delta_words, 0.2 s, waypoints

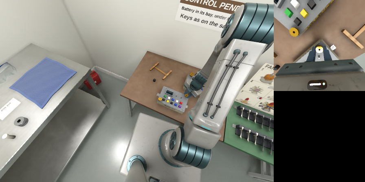R 365 720 354, 0 100 0, 45 0 -89, 23. Base. Camera 784, 0 88 47, 100 0 0

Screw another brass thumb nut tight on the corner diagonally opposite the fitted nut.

R left 1 near 2 cw 28 close 6 B500500501
